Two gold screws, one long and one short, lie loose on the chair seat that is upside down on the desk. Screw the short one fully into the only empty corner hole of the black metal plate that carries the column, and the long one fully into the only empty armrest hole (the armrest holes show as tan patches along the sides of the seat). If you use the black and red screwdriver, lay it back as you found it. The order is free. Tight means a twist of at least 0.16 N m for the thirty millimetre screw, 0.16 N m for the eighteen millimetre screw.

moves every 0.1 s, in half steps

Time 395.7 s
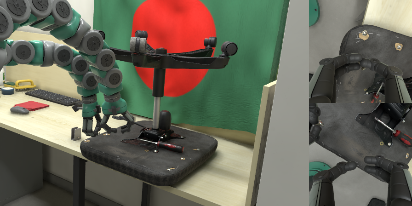C515 R476612553518595525598480507015t500483629i512515631m488515630e428506502 L450624575518598511534484593000t500507628i512495629m488493630e389538531

R500476508 L511474494518494471500
R500476510495500505500 L511478494518494471500
R500478510495500505500 L511480494518494469500
R502484513493498507500 L515486495516496469500
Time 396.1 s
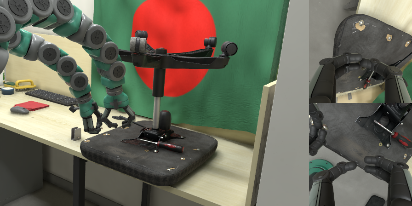C515 R476607554515597521598483508015t500483629i512515631m488515630e428505503 L453620574536590524524466591000t500507628i512495629m488493630e380528528

R499486514495498505500 L515486495516498469500
R501490515493498505500 L515488495514498470500
R500496512493500505500 L517488495514498468500
R499498516493500505500 L519488498514498468500
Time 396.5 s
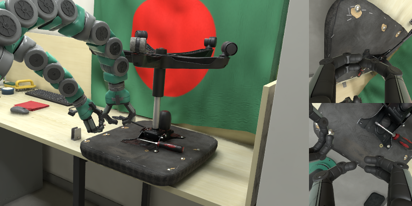C515 R476605557511598517599487510015t500483629i512515631m488515630e431506505 L456617574552579533515453587000t500507628i512495629m488493630e375525525

R497500516493500507500 L519492498512498468500
R497500516493498507500 L519496498512500468500
R497498518493498505500 L521496498513500466500
R495498517493500505500 L521498498513500466500
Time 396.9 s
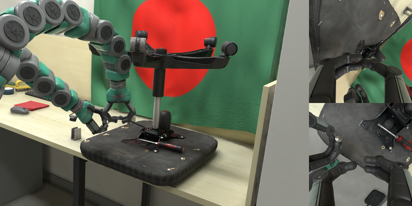C515 R475605560507599512599491512015t500483629i512515631m488515630e434509509 L461614573567562541503443582000t500507628i512495629m488493630e377528518

R494498519493500505500 L523498498511502465500
R494498521493500505500 L525498499510502467500
R493500523493500505500 L523500498510502467500m500503499
R493500523493498505500 L523502498511502465500
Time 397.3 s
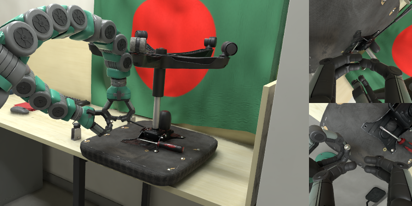C515 R474605565504600506599495512015t500483629i512515631m488515630e437512513 L466613573581539545488437577000t500507628i512495629m488493630e380538515

R491500525493498505500 L525502499509504465500
R492500523493500505500 L527498499509504465500
R494500521493500505500 L525500499508504467500
R498500512 L517502497
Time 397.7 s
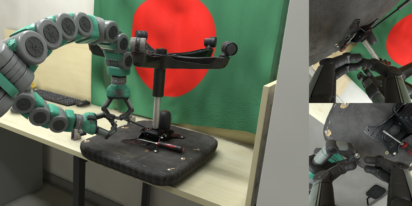C515 R472605569501600500599499513015t500483629i512515631m488515630e440517517 L471613572588516544475437574000t500507628i512495629m488493630e383550517

hold
L502496500501500496500
L500500500500500498500
R500502500
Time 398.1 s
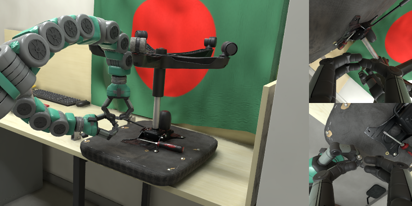C515 R472604570500600500599500513015t500483629i512515631m488515630e441517517 L472613572589512544472438573000t500507628i512495629m488493630e383552517

R498510500500500502500
R496518497
R496520497
R498518500
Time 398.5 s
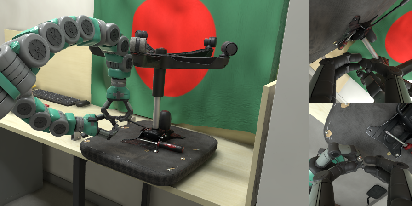C515 R472607569500600500599500513015t500483629i512515631m488515630e441518518 L472613572589512544473437573000t500507628i512495629m488493630e383552517

R500514500
R500510500
hold
hold
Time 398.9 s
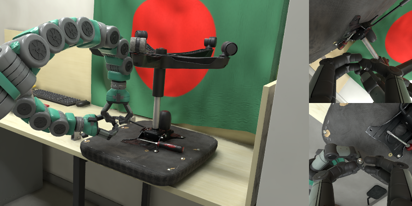C515 R472610569500600500599500513015t500483629i512515631m488515630e441519518 L472613572589513544473437573000t500507628i512495629m488493630e383552517

Rt500501500
R500500502
Rt500503500i500497500m500497500
Rt500505500i500495500m500495500
Ri500495500
Rt500504500i500495500m500495500
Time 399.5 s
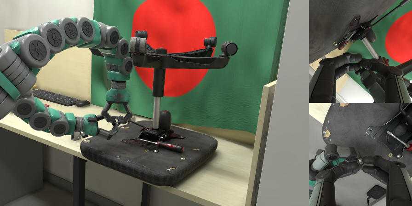C515 R472609570500600500599500513007t500487629i512512631m488511630e441520518 L472613572589513544473437573000t500507628i512495629m488493630e383552517

Rt500498500i500500499m500495500
Ri500501499m500495500
Rt500499500i500499500m500498500
Rt500503499i500497500m500500499
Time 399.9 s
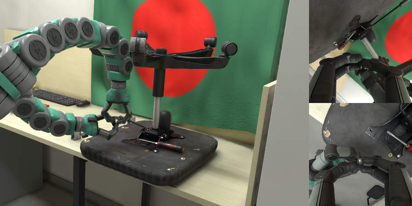C515 R472609570500600500599500513005t500487629i512511630m488506630e441520518 L472613572589513544473437573000t500507628i512495629m488493630e383552517

Rt500503499
hold
hold
hold
hold
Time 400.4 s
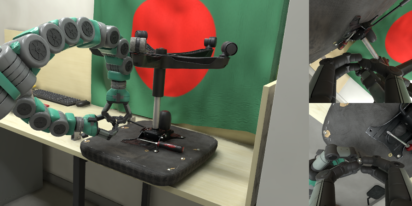C515 R472609570500600500599500513003t500488629i512510630m488507630e441519518 L472613572589513544473437573000t500507628i512495629m488493630e383552517

Ri500498499
hold
hold
Lm500501499
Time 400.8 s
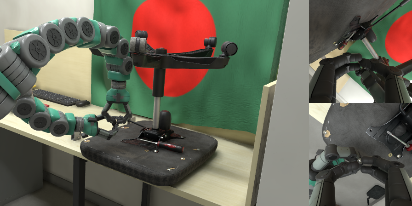C515 R472609570500600500599500513003t500488629i512509630m488507630e441519518 L472613572589512544473437573000t500507628i512495629m488493630e383552517

Lt500500501m500501500
Lt500501500i500499500m500499500
Lt500502500i500498500m500498500
Lt500503500i500497500m500497500
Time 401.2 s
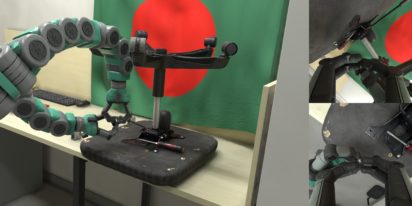C515 R472610570500600500599500513003t500488629i512509630m488507630e441520518 L472613572589512544473437573000t500508628i512494629m488492630e383552517

Lt500504500i500496500m500497500
Lt500507501i500493501m500495500
hold
Li500495501m500497500
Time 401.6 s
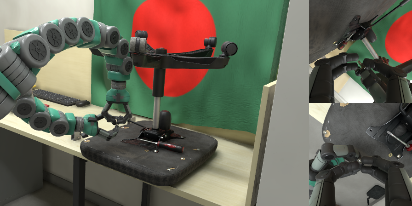C515 R472610570500600500599500513003t500488629i512509630m488507630e441520518 L472613572589513544473437573011t500515629i512487630m488487630e383552517

hold
L500502500
L500508500
L496512497
L491514494
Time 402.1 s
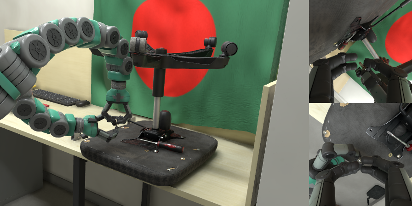C515 R472610570500600500599500513003t500488629i512509630m488507630e441520518 L472614572589512544472437573012t500515629i512486630m488486630e384553518

L480510490
L467506483
L456500477
L446494473
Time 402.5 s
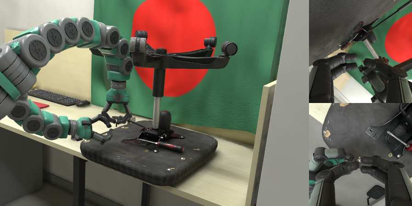C515 R472610570500600500599500513003t500488629i512509630m488507630e441520518 L467616570589513544473438573012t500515629i512486630m488486630e382552515

L444486473
L444486475
L459484480
L478494490
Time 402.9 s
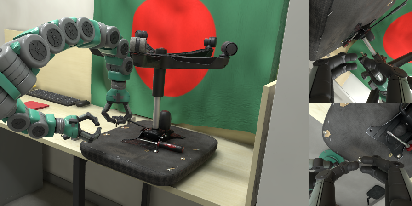C515 R472609570500600500599500513003t500488629i512509630m488507630e441520518 L455613564589513544473437573012t500515629i512486630m488486630e378547509

hold
L502500500
hold
hold
R506504509503460496500
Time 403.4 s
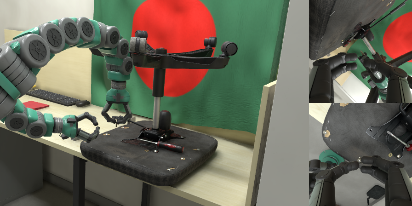C515 R472610570500600500599500513003t500488629i512509630m488507630e441520518 L454612563589513544473437573012t500515629i512486630m488486630e378547509

R513510519505418493500
R514514523506398491500e502522500
R514514523504398491500e504526499
R514514523502398488500e509528498
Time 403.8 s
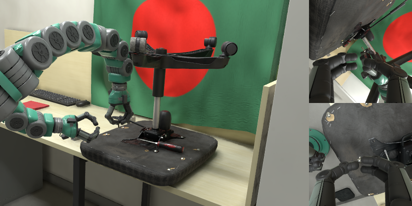C515 R474612574504600504572494569003t500488629i512509630m488507630e442523518 L454612563589513544473437573012t500515629i512486630m488486630e378547509

R512514523500398488500
R510514524500398490500
R508516522498398489500 L500500500
R508518522496398489500
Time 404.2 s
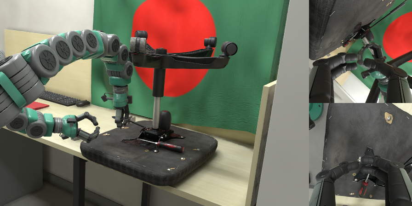C515 R476614578507600507517492598003t500488629i512509630m488507630e445530518 L454612563589513544473437573012t500515629i512486630m488486630e378547509

R506518522494398491500e539564489
R504520519493398493500
R504520521493398493500
R504522519491398492500
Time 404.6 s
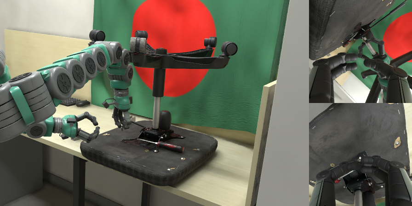C515 R477618583508599509440498580003t500488629i512509630m488507630e453544517 L454612563589513544473437573012t500515629i512486630m488486630e378547509

R507522518491398494500e515538519
R503522515489398496500e501510525 L500500500
R501520515489398496500e499504526
R500520512491398496500e499510524
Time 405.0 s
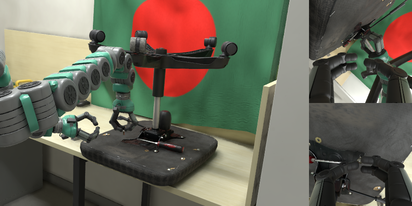C515 R478623586506600506402505520003t500488629i512509630m488507630e455549522 L454612563589513544473437573012t500515629i512486630m488486630e378547509

R500520510490398498500e499508524
R501518506490398500500e499502526 L500500500
R499518506489402502500e497498528
R499516504493434503500e499504524
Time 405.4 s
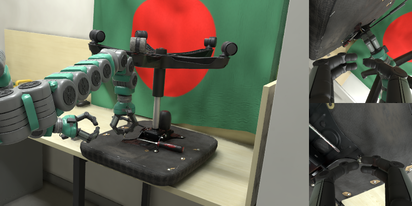C515 R478627588502600503413503451003t500488629i512509630m488507630e455551527 L454612563589513544473437573012t500515629i512486630m488486630e378547509

R499516504495468503500e500510520
R502516502495490503500e499506514
R500514500e494496511
R500508498
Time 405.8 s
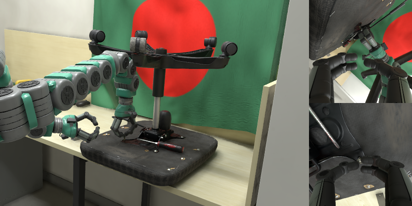C515 R478630588500600500421500439003t500488629i512509630m488507630e455551530 L454612563589513544473437573012t500515629i512486630m488486630e378547509

hold
hold
hold
R504500503
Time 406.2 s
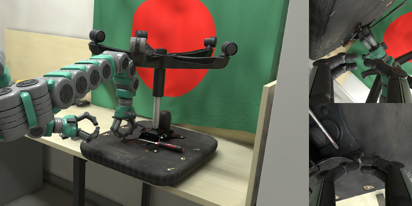C515 R478630588500600500421500439003t500488629i512509630m488507630e454551531 L454612563589513544473437573012t500515629i512486630m488486630e378547509

R505500507502502500500
R503502507
R502504502
hold
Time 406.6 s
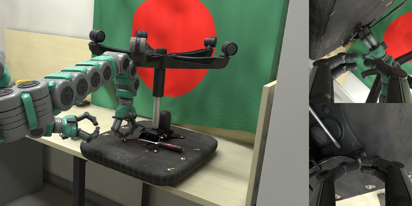C515 R479631589500600501420500440003t500488629i512509630m488507630e455552531 L454612563589513544473437573012t500515629i512486630m488486630e378547509

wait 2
R498502500
R498502500498498500500
R498504500
R500504500
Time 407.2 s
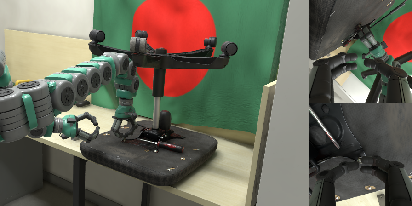C515 R478631589500600500421500439003t500488629i512509630m488507630e455553531 L454612563589513544473437573012t500515629i512486630m488486630e378547509

hold
hold
R500500500
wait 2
R500502500
hold
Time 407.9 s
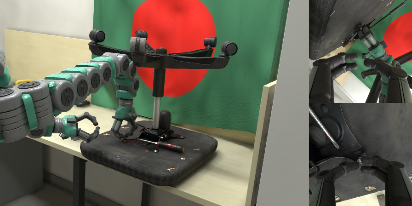C515 R479632589500600500421500439003t500488629i512509630m488507630e455553531 L454612563589513544473437573012t500515629i512486630m488486630e378547509

R500502500
hold
hold
R500502500
hold
hold
R500504500
R500506500
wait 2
R502504500500534500500t500502500i500498500m500499500
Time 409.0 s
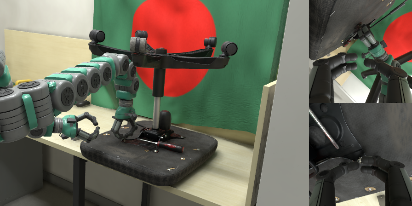C515 R479632589500600500421500439003t500489628i512509630m488507630e455553531 L454612563589513544473437573012t500515629i512486630m488486630e378547509

R502504502500566500500i500497500
R502504502500582500500
R502504502500584500500m500499500 L500500500
R504504503500586500500
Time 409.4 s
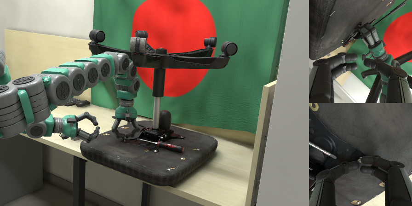C515 R479632589500600500402500478002t500489629i512509630m488506630e453550533 L454612563589513544473437573012t500515629i512486630m488486630e378547509

R504504501500584500500
R504504501500584498500
R504504501500584498500
R504504501500586498500
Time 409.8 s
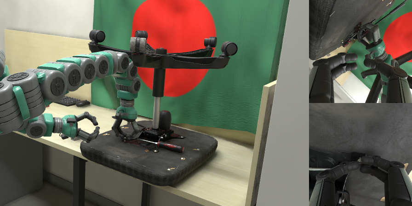C515 R480632589500600500410500543001t500489629i512509630m488506630e451547535 L454612563589513544473437573012t500515629i512486630m488486630e378547509

R504504501500586500500
R504506499500586500500
R504506499500580500500
R502506498500552500500
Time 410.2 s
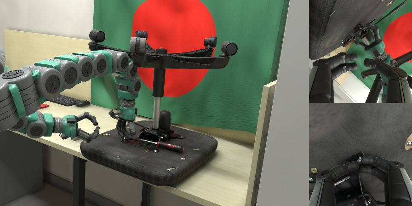C515 R480632589500600500443500582002t500489629i512509630m488506630e450546536 L454612563589513544473437573012t500515629i512486630m488486630e378547509

hold
hold
hold
R502504498498544500500
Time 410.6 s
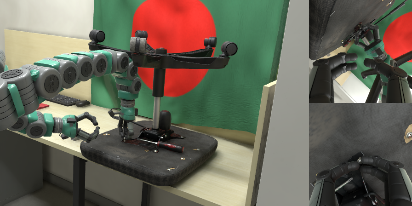C515 R481632589500600500457500590002t500489629i512509630m488506630e450546536 L454612563589513544473437573012t500515629i512486630m488486630e378547509

R503504496500586500500
R503504496500606500500
R503504496500608500500
R501504496500608498500
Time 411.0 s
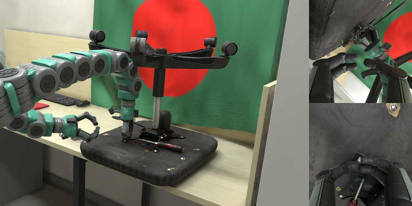C515 R481632588500600500520500598002t500489629i512509630m488506630e448546536 L454612563589513544473437573012t500515629i512486630m488486630e378547509

R501504494500610498500
R499504496500610500500
R499504496500610500500
R498504498500608500500
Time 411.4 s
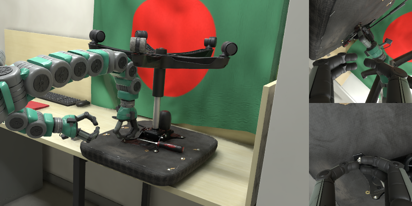C515 R480632587500600500583500556002t500489629i512509630m488506630e446546537 L454612563589513544473437573012t500515629i512486630m488486630e378547509

R498504498498608500500
R496504497498610500500
R496504499500610500500
R496504499500610498500
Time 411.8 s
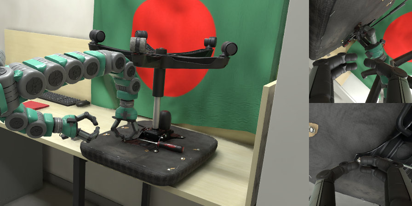C515 R479632587500600500599500484002t500488629i512508630m488506630e443548538 L454612563589513544473437573012t500515629i512486630m488486630e378547509

R496504501500610498500e471540513
R496504501498608500500e478534510
R496504501500608500500e488524508
R497504504500610500500t500504499m500499500e497506504
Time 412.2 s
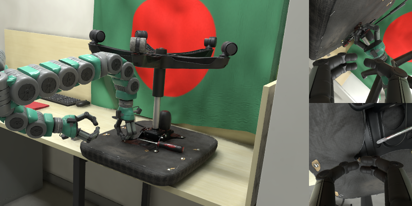C515 R479632587500600500561500421002t500488629i512508630m488506630e438553539 L454612563589513544473437573012t500515629i512486630m488486630e378547509

R497504504500610500500e501498504 L500500500
R499504504498610500500e501506504
R499504504498602500500
R500504502500566500500
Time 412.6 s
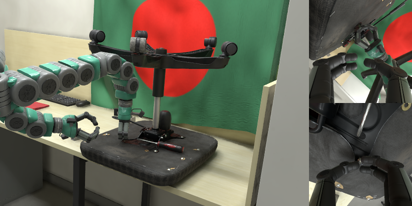C515 R478632588500600500491500400001t500489629i512509631m488505630e438555540 L454612563589513544473437573012t500515629i512486630m488486630e377547509

R500504500500528500500
L500500500
hold
hold
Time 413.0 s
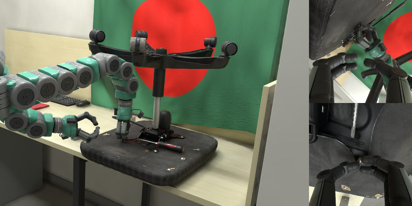C515 R478632588501600500479500402000t500490629i512509631m488505630e437557541 L454612563589513544473437573012t500515629i512486630m488486630e378547509

R500504500e504492499
Re507486497
R500504500e509482496
Re509484496
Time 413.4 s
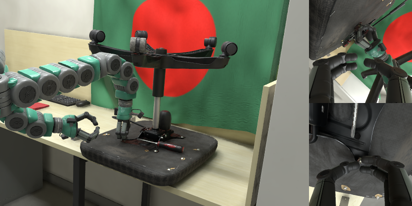C515 R478632588500600500479500402000t500490629i512510630m488505630e438554540 L454612563589513544473437573012t500515629i512486630m488486630e378547509

hold
R500506500
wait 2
R500502498t500502499m500501500
R500500498t500499500i500500499m500504501
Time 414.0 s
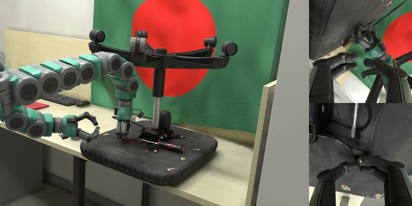C515 R478632588500600500479500402001t500490629i512510631m488505630e439553540 L454612563589513544473437573012t500515629i512486630m488486630e378547509

Rt500495500i500504500m500509501
Rt500494500i500505500m500509501
Rt500494500i500506500
Rt500497500i500503500
